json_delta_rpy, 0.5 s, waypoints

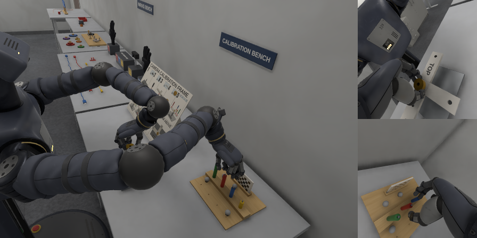R 650 -361 107, 0 1 -100, 50 -86 0, 40, tips 15 20 124, 24 75 126, 6 75 126, -10 40 66, -22 39 60. L 382 -112 120, 0 0 -100, 82 -57 0, 24, tips 14 -27 124, 24 -66 125, 6 -66 125, -10 -42 56, -22 -42 51. Base. Camera 191 -737 683, 44 70 -55, 87 -49 8

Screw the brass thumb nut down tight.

{"right": {"position": {"x": 0.4, "y": 0.3, "z": -0.3}, "grip": 0.41, "thumb": {"thumb_x": -0.1, "thumb_y": 0.2, "thumb_z": 0.0}, "index": {"index_x": -0.1, "index_y": 0.2, "index_z": 0.0}, "middle": {"middle_x": -0.1, "middle_y": 0.2, "middle_z": 0.0}, "ring": {"ring_x": 0.0, "ring_y": 0.0, "ring_z": -0.5}, "little": {"little_x": 0.2, "little_y": 0.1, "little_z": 0.0}}, "left": {"position": {"x": -0.1, "y": 0.0, "z": -0.1}, "rotation": {"roll": 0.0, "pitch": -0.2, "yaw": 42.2}, "grip": 0.35, "thumb": {"thumb_x": 0.1, "thumb_y": 4.5, "thumb_z": 0.2}, "index": {"index_x": 0.6, "index_y": -4.8, "index_z": 0.1}, "middle": {"middle_x": 0.0, "middle_y": -4.7, "middle_z": 0.3}, "ring": {"ring_x": -0.1, "ring_y": -0.2, "ring_z": -0.1}, "little": {"little_x": 0.3, "little_y": 0.0, "little_z": -0.1}}}
